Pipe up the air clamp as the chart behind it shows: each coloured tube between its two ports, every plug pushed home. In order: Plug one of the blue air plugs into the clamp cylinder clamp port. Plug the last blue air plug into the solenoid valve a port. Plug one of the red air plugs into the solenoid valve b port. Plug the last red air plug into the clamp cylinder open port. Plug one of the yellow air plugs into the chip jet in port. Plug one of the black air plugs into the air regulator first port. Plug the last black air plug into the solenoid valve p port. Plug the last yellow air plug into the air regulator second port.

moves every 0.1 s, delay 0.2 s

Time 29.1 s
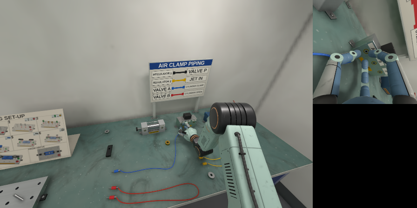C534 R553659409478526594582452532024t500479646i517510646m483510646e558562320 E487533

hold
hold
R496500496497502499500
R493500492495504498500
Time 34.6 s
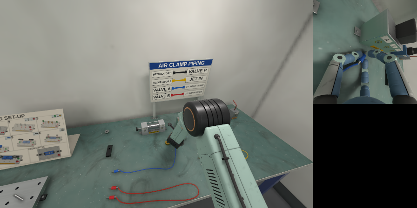C534 R550666405535554576590458489016t500485647i514508647m486509647e535556315 E487533

Rt500504499m504497499
R500501500t500503499i498499499
Rm503496498
hold
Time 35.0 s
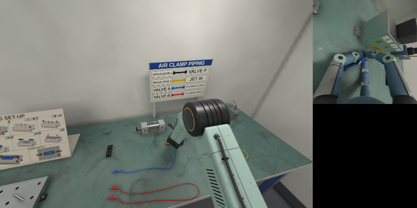C534 R550666405535554576590458489012t500486646i511506645m487509646e535557315 E487533

hold
R500500500t500503498i498499499m504494497
R500498500t500504498m505494497
R500495500i498499499
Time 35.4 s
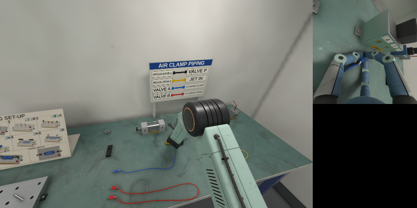C534 R550666405535554576590458489010t500487646i509505644m487509646e535557316 E487533

R500492500m504495498
R500490500t500503499i502501501m502496499
R501487500i502501501
R501485500
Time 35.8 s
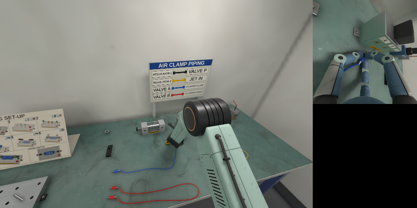C534 R550664405535554576590458489009t500487646i508504644m488509646e536555315 E487533

R500486500t500503499
R500489500
R500494500
R500498500
